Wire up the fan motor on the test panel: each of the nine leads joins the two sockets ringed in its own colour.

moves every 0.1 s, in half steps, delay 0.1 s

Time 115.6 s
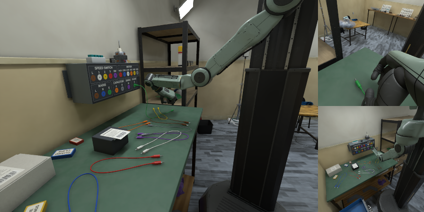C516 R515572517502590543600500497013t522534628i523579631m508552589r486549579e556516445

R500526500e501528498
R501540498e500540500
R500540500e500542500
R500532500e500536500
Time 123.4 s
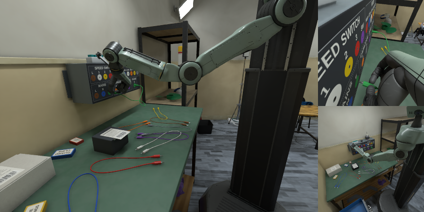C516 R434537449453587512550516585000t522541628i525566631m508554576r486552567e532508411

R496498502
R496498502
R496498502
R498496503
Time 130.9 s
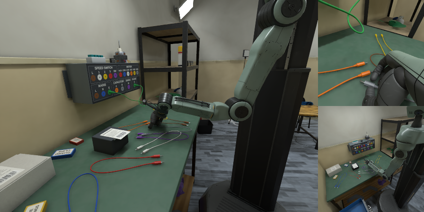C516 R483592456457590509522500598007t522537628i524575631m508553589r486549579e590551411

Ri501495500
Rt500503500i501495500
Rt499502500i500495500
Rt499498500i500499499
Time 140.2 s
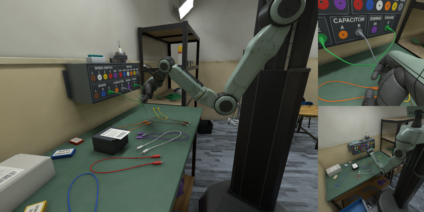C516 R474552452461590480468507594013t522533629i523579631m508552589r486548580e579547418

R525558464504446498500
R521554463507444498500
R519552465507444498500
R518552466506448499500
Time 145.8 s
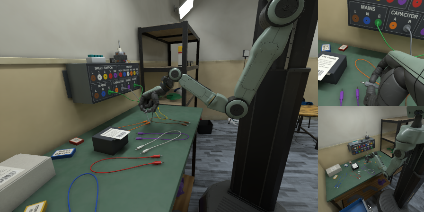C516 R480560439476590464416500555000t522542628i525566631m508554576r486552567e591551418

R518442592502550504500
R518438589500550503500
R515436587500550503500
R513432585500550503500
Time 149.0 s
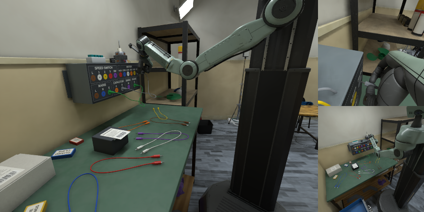C516 R463515528459588522550502587000t523542628i525566630m508554576r486552567e542506450

R496498502i501495498
R495498504t501506498i501494497
R495498504i501493497
R496498502t501507497
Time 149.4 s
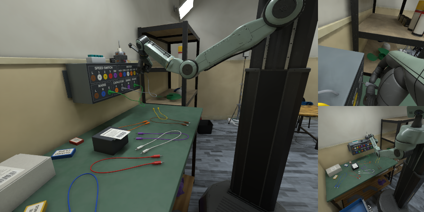C516 R463514528458588522550502587000t523542628i525567631m508554576r486552567e541505450

Rt501505498i501495497
hold
Rt501506498i501494497
Rt501505498i501495497
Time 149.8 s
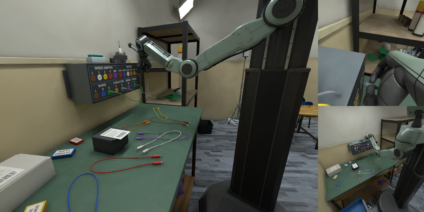C516 R462514529458588522550502587000t523541629i525566631m508554576r486552567e541505450

Rt501506498i501494497
Rt501507497i501493496
Rt502512494i502489493m500500501r500500501
R500496503t503519490i504483489
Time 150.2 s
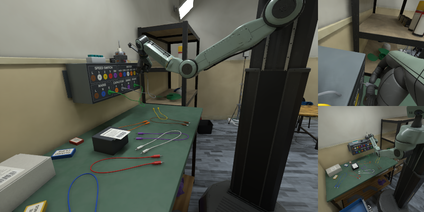C516 R462514529458588522550502587000t523541629i525566631m508554576r486552567e541505450

Rt504525486i505478484
R499496504
R496498505t504526485i505477483m500500499r500500499
R492498507
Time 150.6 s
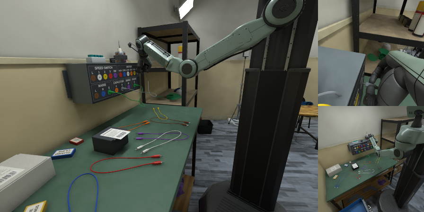C516 R462513529458588522550502587000t523542629i525566631m508554577r486552568e541505450

R490498507i505476483
R488498509i505476482
R488498509
R486500509
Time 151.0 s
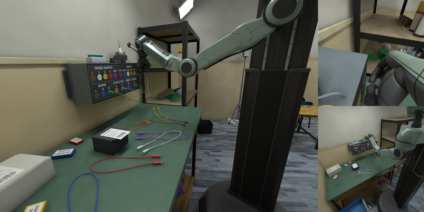C516 R461513529459588522550501587000t522543629i525567632m508554576r486552567e540503451

R483500509
R483500509
R483500509
hold
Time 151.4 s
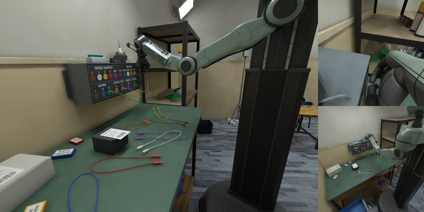C516 R459513530458588522550502587000t520543628i525567632m508554576r486552567e539501451

Rt506524486
hold
hold
R496500505
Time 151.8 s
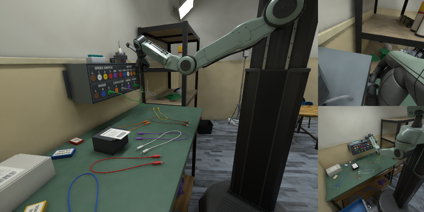C516 R459513530458588522550501587000t520543628i525567632m508554576r486552567e539501451

R500500503
R504500501
R508498499
hold
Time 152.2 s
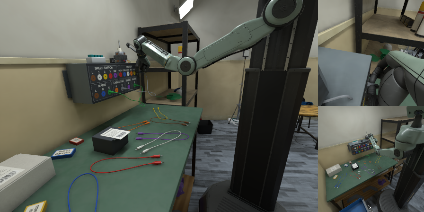C516 R459513530458588522549501587000t520543628i525567632m508554576r486552567e539501451

hold
R503500500t504519489i504481487
R500502500t501507497i501493496
Rt500499500i500501500
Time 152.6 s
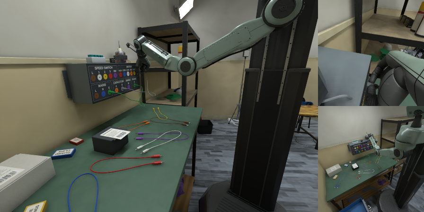C516 R459513530458588522549501587000t521543629i525566632m508554576r486552567e539502451

R504498498
R522484491t500499500i500501500
R543470483t500499500i500501500
R566470472t500497500i500504500m500500501r500499501
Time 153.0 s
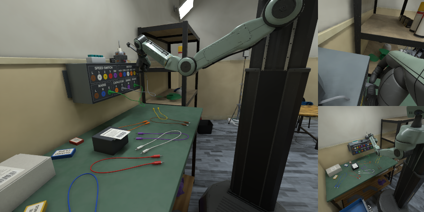C516 R461512530458588522550501587000t521542629i525568632m508554576r486552567e540503451

R580478468t501494500i499508499m500499506r500498506
R574506456498490499500m500499507
R556540440500474497500t501498500i499504499m500500507r500499506
R539564429501462496500m500500507r500499506
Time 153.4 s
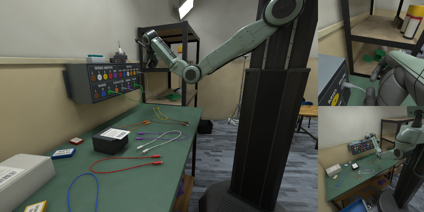C516 R476508522457588521547502588007t522537629i524574631m508553581r486550572e547514448

R528574421502454494500m500500506r500499506
R523576417504450495500m500499505
R522576419505450496500m500500502
R521580423505450496500m500500501r500500501
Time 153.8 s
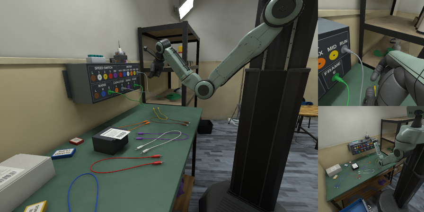C516 R483523505455589509516498599008t522537629i524575631m508553588r487549579e563533438

R520586427502452497500
R517590435502454497500
R512596444501454496500
R505600454498452496500
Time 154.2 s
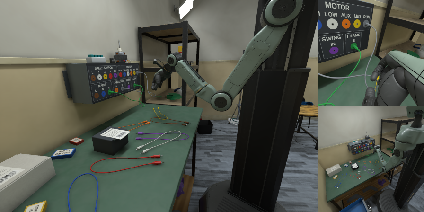C516 R488542488457590496479495598008t522537629i524575631m508553589r487549580e581546428

R495604464498450493500
R487608475496452492500
R482606487498456493500
R485594493498464496500
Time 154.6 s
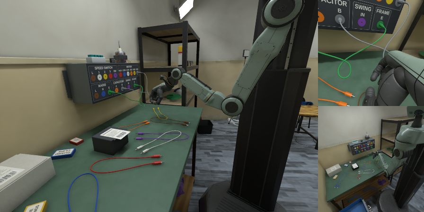C516 R487565479467592481445498584008t522537629i524575631m508553589r487549580e592551425

R491576498498480499500
R497550500498492499500
R500524500
hold
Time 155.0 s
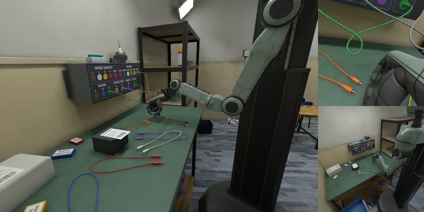C516 R485582477473593474431500572008t522537629i524575631m508553589r487549580e593551425

hold
hold
hold
R491502498503490500500t500497500i499503500
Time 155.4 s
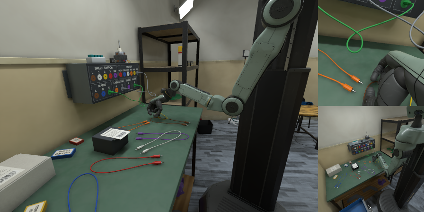C516 R485582478473593474431500572008t522537629i524575631m508553589r487549580e593551425

R482504494507482498500t500496500i499504500
R473506492508476496500
R469508491508470493500
R469504494508468493500
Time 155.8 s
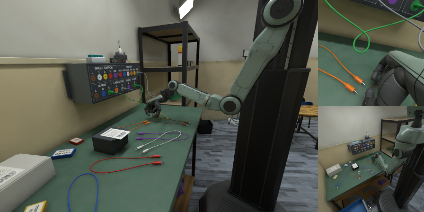C516 R482583476478594475423499563013t522534629i523579631m508553589r487549580e590549427

R470502493509468494500
R473504492508470496500
R476510492505474496500
R483522492504484498500
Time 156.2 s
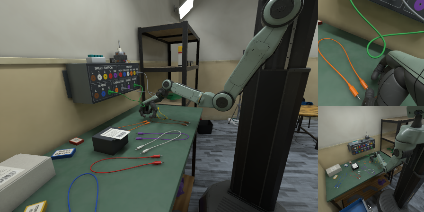C516 R476585475488597477410499543013t522533629i523579631m508553589r487549580e582546432

R492532494
R498526496
R497512500
R496508502
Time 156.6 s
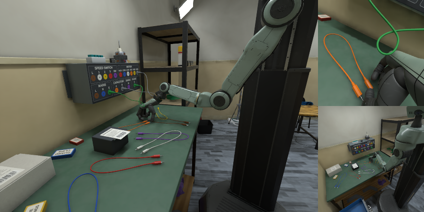C516 R474590474491597478407500536013t522533629i523579631m508553589r487549580e580545433

R497508500
R500506500
hold
hold
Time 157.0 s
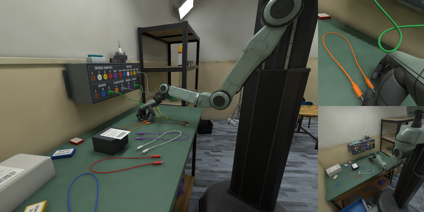C516 R473592474491597478407500536013t522533629i523579631m508553589r487549580e580544433

Rt500503500i500496500
Rt500505500i501495500
Ri501495500
Ri501494500
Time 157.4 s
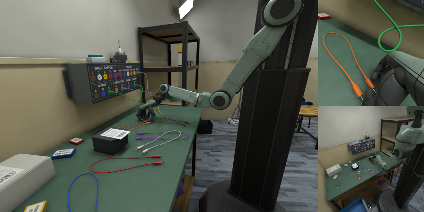C516 R473592474491597478407500536010t522535629i523576631m508553589r487549580e580544433

Ri500495500
Rt500501500i500495500
Rt500502500i500494500
Rt500499500i500499499
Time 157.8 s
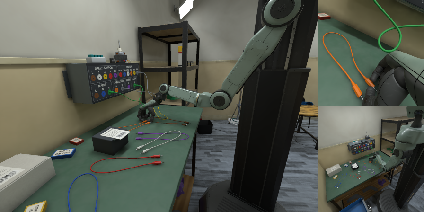C516 R473592474491597478407500536004t522538629i524571631m508553589r487549580e580545433

Rt501501499i501498498m500500499r500500499
Rt501503498i501497497m500500496r500500496
Rt501506498i501494498
Rm500500496r500500496
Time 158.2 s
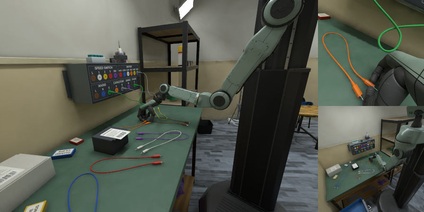C516 R473592474491597478407500536002t523539628i525568630m508553588r487549578e580545433

Rt500505499m500500496r500500497
Ri501495498m500500496r500500497
Rt500505498m500500496r500501497
R504490501i501494498m500500496r500501497
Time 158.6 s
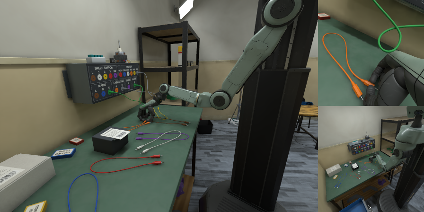C516 R473592474491597478407499536000t522541628i525566630m508553582r487549574e580544433

R512472504t501506498r500501497
R525462507497506500500m500500497r500501497
R537466511494516501500
R538478509493524502500m500501498r500501498
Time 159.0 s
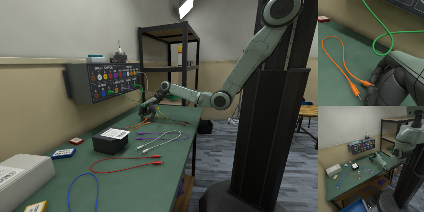C516 R476587475490597477408500538000t522541628i525566631m508553578r486550570e581545433

R530490507492530504500
R530494507491534506500
R539496512491532508500
R558496516497518508500
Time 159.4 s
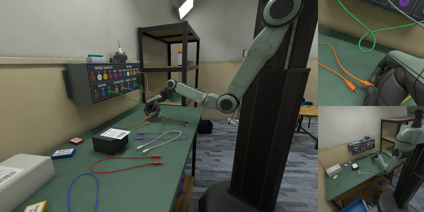C516 R483583477482595475418500558000t522541628i525566631m508554576r486551568e589549429

R577498521504496505500
R585498530508480506500
R586496543509472504500
R582494555506472502500
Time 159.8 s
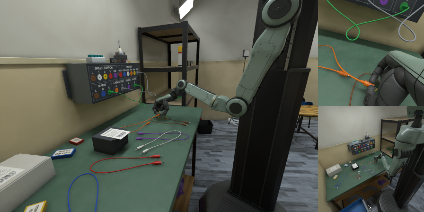C516 R498582482476594476419494559000t522541628i525566631m508554576r486551568e600552424

R576490565503478500500
R574494571500482497500
R571502575499482494500
R569508575503480492500
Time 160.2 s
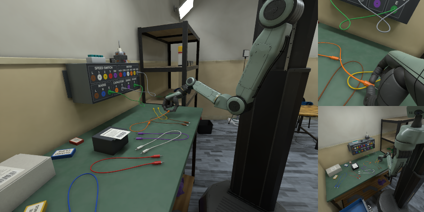C516 R516581495479595475410492544000t522541628i525566631m508554576r486551568e603551431

R567514574504480491500
R568518572504480491500
R570518570504478491500
R570520563504478491500
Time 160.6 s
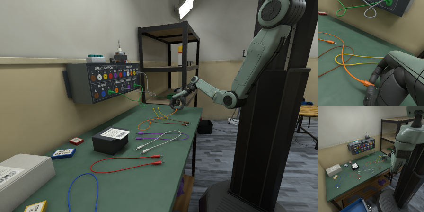C516 R531584512488596475404496529000t522541628i525566631m508554576r486551568e602547444

R566520555503480492500
R554522541501484496500
R535526527501488498500
R519522512
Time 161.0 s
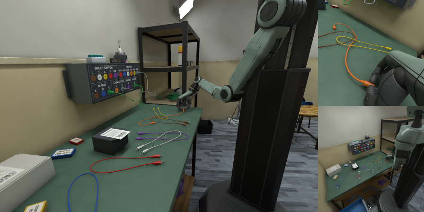C516 R546589524496597475401499514000t522541628i525566631m508554576r486551568e603542457

R508510503501498498500
hold
hold
Rt501504499i501495497r500501499
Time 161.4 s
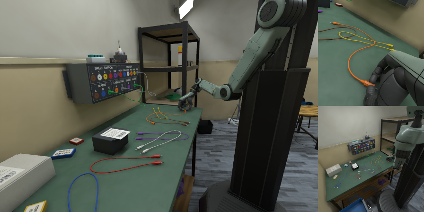C516 R548592526497597476401500511000t522541628i525566631m508554576r486551568e604541458

Rt500501500i500498499r500501500
Rt500499500i500501500r500499500
R500500500r500499501
Ri500501500
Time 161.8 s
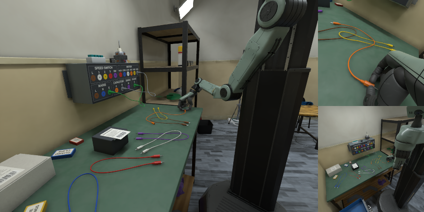C516 R548591526497597476401500511001t522540628i525567631m508554576r486551568e604541458

Rt500499500i500501500
Rt500497500i499503500
Rt500493501i499508500m500499504r500499503
Rt500494500i499509500m500499508r500499506
Rt500498500i499505500m500498509r500498508
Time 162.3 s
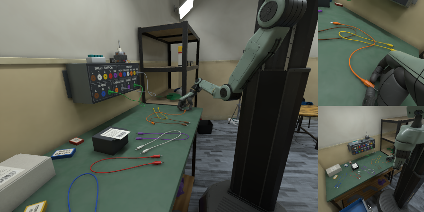C516 R548592526497597476401500511008t522536629i524572631m508553578r486550570e604541458

Rt500502500m500500507r500499507
Rt500503500m500500505r500499505
R500494500t500503500m500501504r500500503
R500470500r500500502
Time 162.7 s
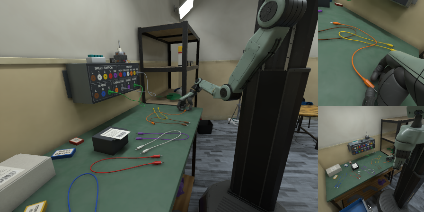C516 R548591526497597476401500511008t522536629i524576631m508552587r487548578e604541458

R500448500500504500500
R502454501499518494500
R506474499497534490500
R506494499497546490500
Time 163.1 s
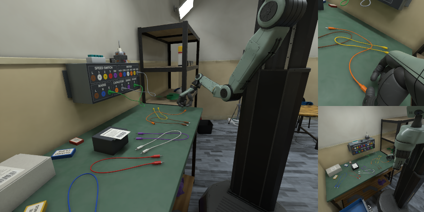C516 R549583526497597476402503521007t522538629i524576631m508553589r487549580e604541457

R506504502496552492500
R508506503496554495500
R512504504500554497500
R512500504503554500500
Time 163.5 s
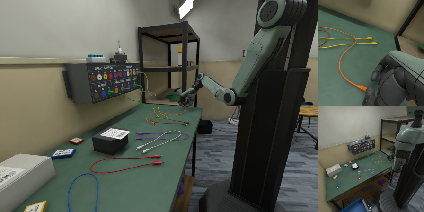C516 R550583526492596475418508557007t522538629i524575631m508553589r487549580e606546449

R512496504503552502500
R513496502502552501500
R513496500500554503500
R514494498499554504500
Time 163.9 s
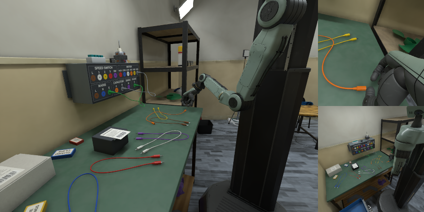C516 R553582527482597481448507585007t522538629i524575631m508553589r487549580e608550438

R514494498499552504500
R512496497500552503500
R512500494500554503500
R510500493500554503500
